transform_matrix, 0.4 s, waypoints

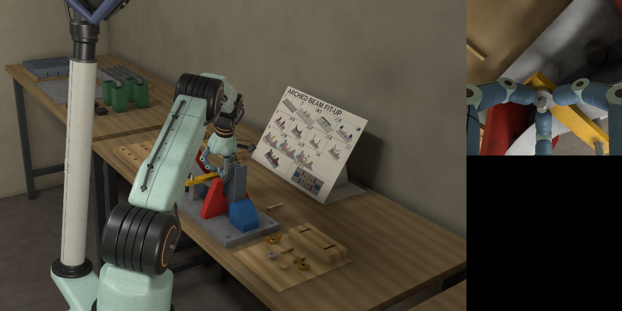R 479 480 953, 4 20 -98, -96 -25 -9, 20, tips 0 -19 132, 15 9 132, -15 8 132. Base. Camera -413 -840 1706, 53 75 -40, 82 -57 4
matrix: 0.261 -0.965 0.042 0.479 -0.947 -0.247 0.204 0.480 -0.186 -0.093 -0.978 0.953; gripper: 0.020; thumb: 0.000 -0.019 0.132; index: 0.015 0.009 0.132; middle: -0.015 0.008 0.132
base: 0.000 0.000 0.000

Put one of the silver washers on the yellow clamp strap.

matrix: 0.260 -0.965 0.042 0.479 -0.947 -0.247 0.204 0.480 -0.187 -0.093 -0.978 0.959; gripper: 0.019; index: 0.016 0.009 0.132; middle: -0.015 0.009 0.132
